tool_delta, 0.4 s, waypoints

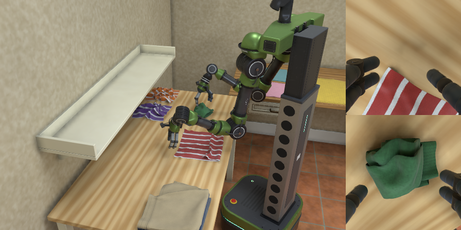R 186 1091 2004, 4 100 2, 83 -4 56, 93, tips 0 -56 146, 12 54 147, -12 54 147. L -39 1095 1538, -23 97 -4, -21 0 98, 60, tips 0 39 145, 12 -38 146, -12 -38 146. Base. Camera 1182, -1 51 86, 100 2 0

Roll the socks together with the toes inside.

R494490506489500500518t500491500i500510500m500510500 L500500501500500500501t500501500i500500500m500500500 B500500500
